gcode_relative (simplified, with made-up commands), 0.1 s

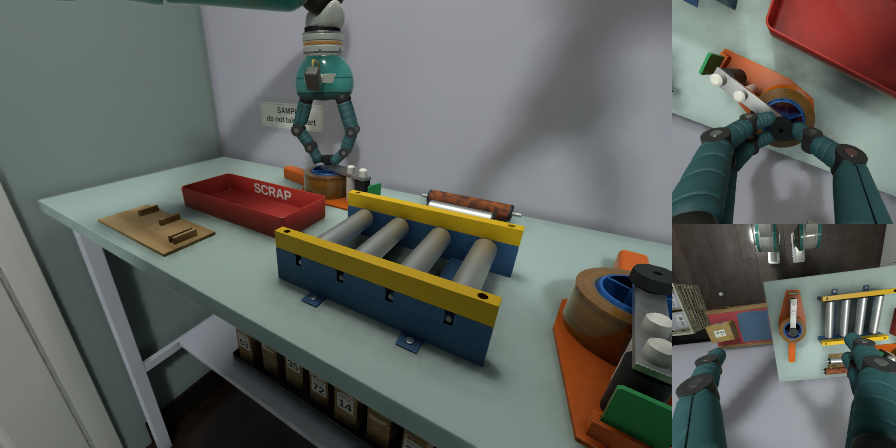R 407 -33 268, 0 0 -100, 0 100 0, 126, tips 0 -75 146, 12 74 147, -12 74 147. L 579 394 69, 0 -2 -100, -42 91 -2, 16, tips 0 16 145, 12 -17 146, -12 -17 146. Base. Camera 165 56 190, 72 55 -42, 61 -79 0

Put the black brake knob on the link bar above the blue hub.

T2 G91 G1 X0.8 Y-0.2 Z-0.1 A0.0 B-0.1 C-12.0 S1.0
